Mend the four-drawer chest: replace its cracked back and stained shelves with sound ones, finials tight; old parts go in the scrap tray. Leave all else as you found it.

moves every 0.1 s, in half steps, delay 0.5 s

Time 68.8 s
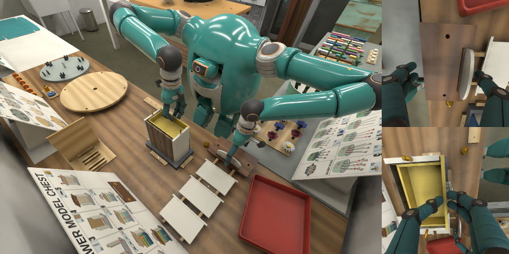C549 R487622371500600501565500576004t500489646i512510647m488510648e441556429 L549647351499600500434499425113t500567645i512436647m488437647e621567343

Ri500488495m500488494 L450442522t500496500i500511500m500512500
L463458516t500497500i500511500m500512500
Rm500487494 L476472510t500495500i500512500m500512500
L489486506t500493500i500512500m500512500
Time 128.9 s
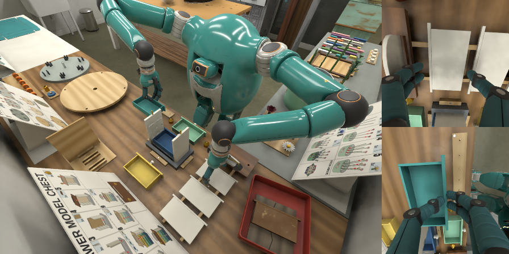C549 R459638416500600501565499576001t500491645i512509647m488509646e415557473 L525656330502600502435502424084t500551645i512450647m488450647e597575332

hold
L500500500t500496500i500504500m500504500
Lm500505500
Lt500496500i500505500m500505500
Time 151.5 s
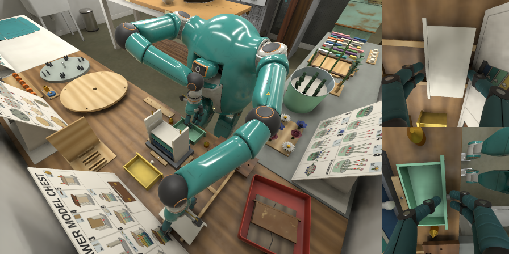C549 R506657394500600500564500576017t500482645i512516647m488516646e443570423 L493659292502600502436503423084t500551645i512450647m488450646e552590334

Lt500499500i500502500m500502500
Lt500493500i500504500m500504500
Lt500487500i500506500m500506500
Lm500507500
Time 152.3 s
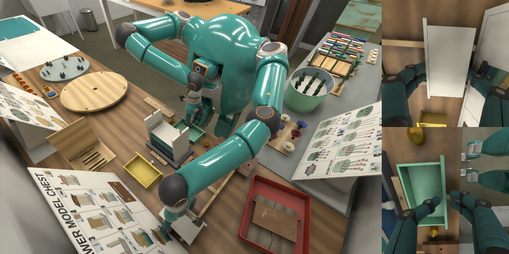C549 R506657394500600500564500576017t500482645i512516647m488516646e443570423 L493659292502600502436503423075t500548646i512456647m488456647e552590334

Rt500505500i500494500m500495500
hold
Rt500505500i500494500m500495500
Rt500505500i500494499m500495500
Rt500505500i500494500m500495500
Rt500503500i500494500m500495500
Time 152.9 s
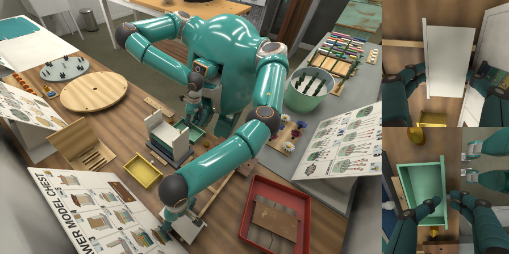C549 R506657394500600500564500576015t500483645i512516647m488516647e443570423 L493659292502600502436503423074t500548645i512456646m488456646e552590334

Rt500501500i500499500m500499500
Rt500507497i500495497m500496498
Rt500514494i500490495m500492496
Rt500518491i500487493m500488494
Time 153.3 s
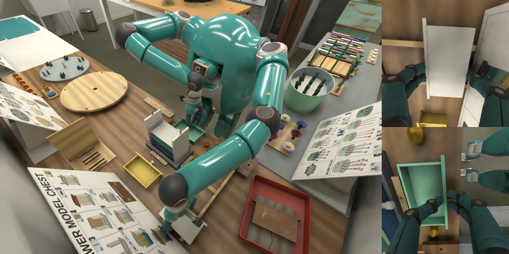C549 R506657394500600500564500576003t500489646i512509647m488509647e443570423 L493659292502600502436503423074t500548645i512456646m488456646e552590334

R500490500t500516492
R500472500t500516492i500486494m500488495e501476504
R500446500
R500420500
R497406497500498500500
R491406492500494500500
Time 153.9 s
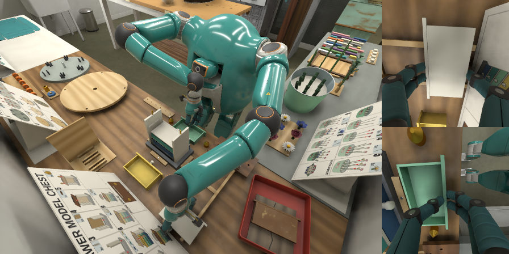C549 R506657394500600500564500576001t500491646i512508647m488508646e443570423 L493659292502600502436503423074t500548645i512456646m488456646e552590334

R485428486500492500500
R479462481500490500500
R480488483500492500500
hold
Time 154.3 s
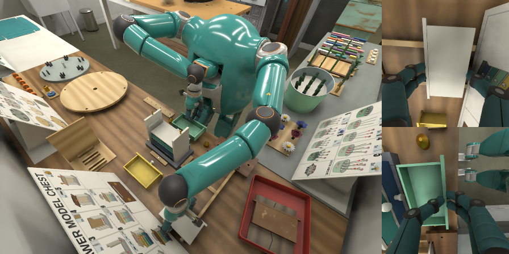C549 R506644394500600500564500577001t500491646i512508647m488508646e443560426 L493659292502600502436503423074t500548645i512456646m488456646e552590334

R497498497500498500500
R500500500
hold
R496500495
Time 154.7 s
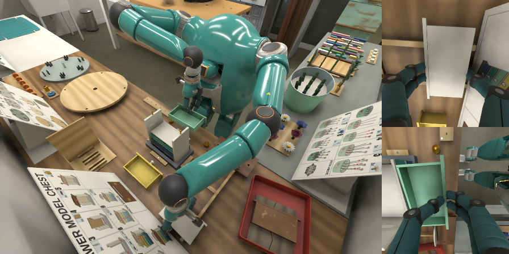C549 R503631391500600500559500580001t500491646i512508647m488508646e440556430 L493659292502600502436503423074t500548645i512456646m488456646e552590334

R491500486500504500500
R485502480502504499500
R483502478
R484500484500502500500
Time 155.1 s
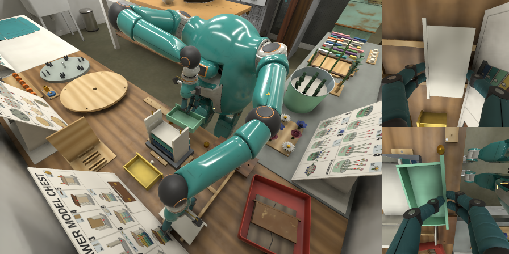C549 R502631390500600500558500581001t500491646i512508647m488508646e440556430 L493659292502600502436503423074t500548645i512456646m488456646e552590334

R487500492
R492502494498506501500
R496502489500512500500
R498500488500510500500
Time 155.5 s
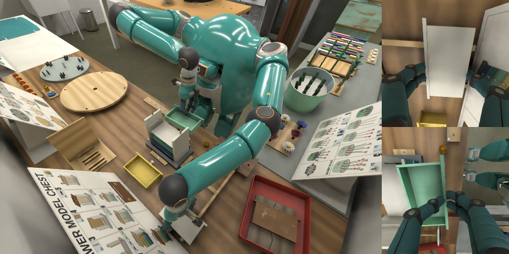C549 R500632387501600501560499580001t500491646i512508647m488508646e440557430 L493659292502600502436503423074t500548645i512456646m488456646e552590334

hold
hold
hold
R494500487
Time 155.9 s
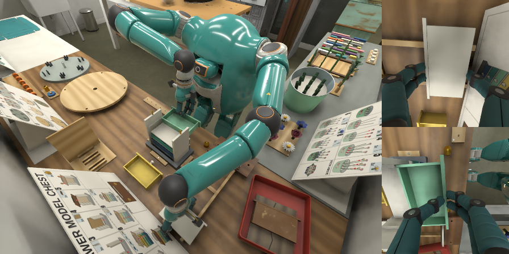C549 R497632385501600500562500578001t500491646i512508647m488508646e439558430 L493659292502600502436503423074t500548645i512456646m488456646e552590334

R483500474500502500500
R472500465
R466500460
R469500462
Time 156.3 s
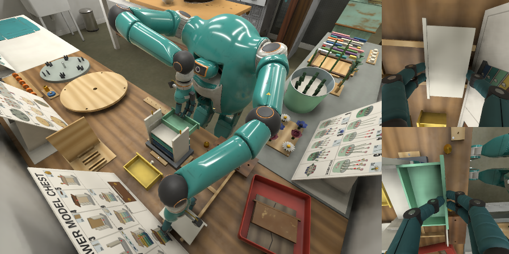C549 R497632384501600500565499576001t500491646i512508647m488508646e440558430 L493659292502600502436503423074t500548645i512456646m488456646e552590334

R475500468
R482500476
R486500483
hold
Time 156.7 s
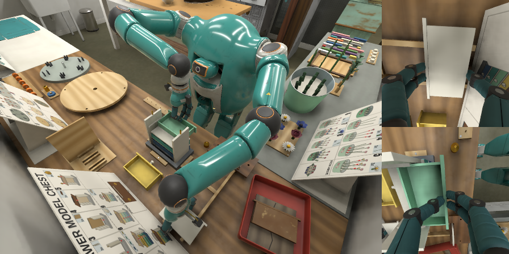C549 R491632376501600500566499575001t500491646i512508647m488508646e440560429 L493659292502600502436503423074t500548645i512456646m488456646e552590334

hold
hold
Rt500508496i500493497m500494497 L500482500
Rt500501500i500499500m500499500 L500460500
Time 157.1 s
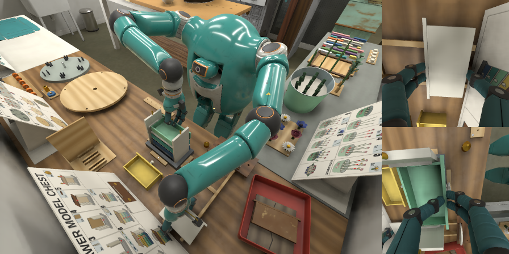C549 R488632371501600500566499576001t500491646i512508647m488508646e440561428 L493659292502600502436503423074t500548645i512456646m488456646e552590334

Rt500499500i500502500m500502500 L501430502
R500498500t500498500i500503500m500503500 L507416508
R500484500t500497499i500504499m500504499 L520422531
R500468500t500493500i500507500m500506500 L539442555
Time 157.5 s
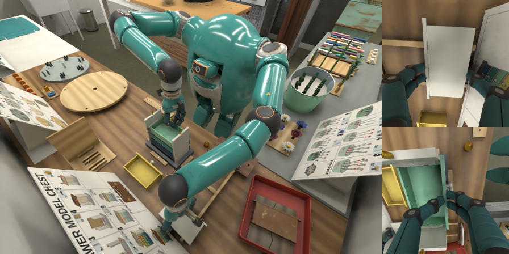C549 R487632371501600500566499575001t500490646i512508647m488509647e440561428 L493656292502600502436503423074t500548645i512456646m488456646e553589334

R498444501t500494500i500506500 L553458573500500500500e596460486
R494424502500504500500t500498500i500502500m500502500 L558468584
R474422504500514500500t500499500i500502500m500502500 L560476590501500502500
R450440508502526499500 L560478590
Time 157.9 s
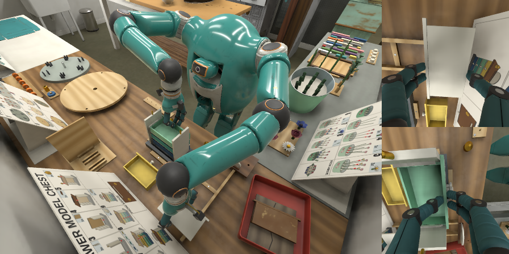C549 R487630371501600500566499575008t500487646i512512647m488512646e440560428 L496641297502600502436503423074t500548645i512456646m488456646e559580332

R433460507502532499500 L560478590500500500500
R429478508500534500500e476482535 L560476590500500500500
R427488509501536502500 L560478590
R429488508501538502500 L560476590
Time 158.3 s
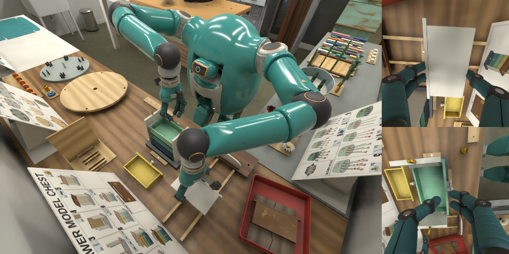C549 R485617371501600500569500572016t500483646i512516647m488516647e440553431 L507635312501600501436501423074t500548645i512456646m488456646e579573330

R428490506500536500500 L553480592500502500500
R427492507498536501500 L539480597
R426492505496536501500 L520486588e511480507
R425494501496536501500 L500492573
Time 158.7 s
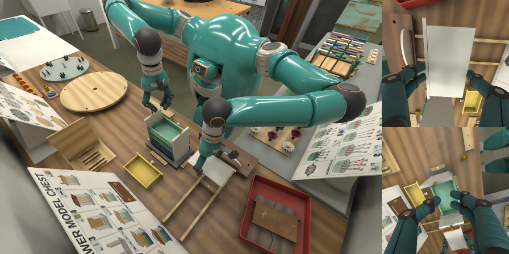C549 R470610373501600500585499553018t500482646i512517647m488517647e435550439 L520629331500600500436500423074t500548645i512456646m488456646e595568333

R425498495494536500500 L491498551
R424500491490534501500 L489502533
R424500486488534502500 L484500535503500501500
R426502484485534500500 L473498553
